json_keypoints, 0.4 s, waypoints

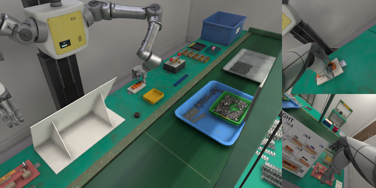R 493 -501 1049, 0 0 -100, 100 0 0, 104, tips 9 -10 133, 25 112 135, 7 113 135, -11 113 131. L 485 222 802, -3 -1 -100, 100 4 -3, 7, tips 17 -34 122, 18 -67 124, 7 -48 80, -11 -44 71. Base. Camera 1193 -588 1552, -51 59 -62, 76 65 0
{"right": {"points": [493.7, -501.7, 1169.3, 431.6, -501.5, 1049.4, 555.3, -501.5, 1049.2], "thumb": [8.8, -10.0, 133.1], "index": [24.9, 112.2, 134.9], "middle": [6.5, 112.7, 135.3], "ring": [-11.4, 113.1, 131.3]}, "left": {"points": [489.0, 222.5, 922.3, 498.6, 222.4, 801.9, 471.2, 221.3, 802.8], "thumb": [16.9, -33.8, 122.4], "index": [18.3, -67.3, 123.8], "middle": [7.0, -47.6, 79.6], "ring": [-11.0, -43.5, 71.4]}, "base": [0.0, 0.0, 0.000]}

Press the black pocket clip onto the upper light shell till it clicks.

{"right": {"points": [493.6, -501.6, 1169.3, 431.5, -501.5, 1049.4, 555.2, -501.4, 1049.2]}, "left": {"points": [485.8, 222.2, 944.1, 495.1, 222.2, 823.7, 468.3, 221.1, 824.7], "thumb": [16.6, -33.7, 122.2], "index": [18.3, -67.4, 123.6], "middle": [7.0, -46.8, 79.5], "ring": [-11.0, -43.6, 70.6]}}
